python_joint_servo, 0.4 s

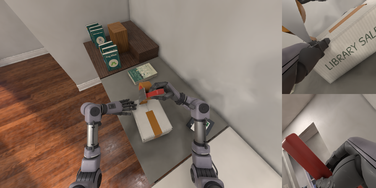R joints 16 10 110 101 -62 4, 507 -55 316, -21 98 -7, 81 21 54, 15, tips 22 25 124, 21 56 125, 5 55 125, -12 43 55, -28 40 51. L joints 13 2 108 50 -94 -54, 492 123 78, 10 -25 -96, -31 91 -28, 29, tips 56 -104 75, 30 -143 97, 5 -154 101, -20 -144 98, -44 -123 85. Torso joints 418. Base. Head 0 58. Camera 229 0 747, 53 0 -85, 0 -100 0
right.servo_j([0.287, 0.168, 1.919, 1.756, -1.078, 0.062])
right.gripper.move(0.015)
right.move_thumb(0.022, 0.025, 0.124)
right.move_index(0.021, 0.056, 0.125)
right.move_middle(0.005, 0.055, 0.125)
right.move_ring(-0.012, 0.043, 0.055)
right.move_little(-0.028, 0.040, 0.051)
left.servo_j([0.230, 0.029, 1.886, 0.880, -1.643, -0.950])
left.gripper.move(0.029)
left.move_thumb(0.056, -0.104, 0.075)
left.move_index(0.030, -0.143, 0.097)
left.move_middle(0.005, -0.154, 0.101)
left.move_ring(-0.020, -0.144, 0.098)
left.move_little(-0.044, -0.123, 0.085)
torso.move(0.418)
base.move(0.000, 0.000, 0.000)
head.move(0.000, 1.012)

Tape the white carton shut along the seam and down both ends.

right.servo_j([0.395, 0.112, 1.850, 1.688, -1.126, 0.109])
right.gripper.move(0.000)
right.move_thumb(0.023, 0.067, 0.106)
right.move_index(0.019, 0.031, 0.112)
right.move_middle(0.005, 0.043, 0.118)
right.move_little(-0.027, 0.040, 0.051)
left.servo_j([0.234, 0.010, 1.877, 0.829, -1.671, -0.949])
left.gripper.move(0.014)
left.move_index(0.030, -0.139, 0.101)
left.move_middle(0.005, -0.141, 0.114)
left.move_ring(-0.020, -0.144, 0.099)
left.move_little(-0.044, -0.124, 0.084)
head.move(0.003, 1.013)
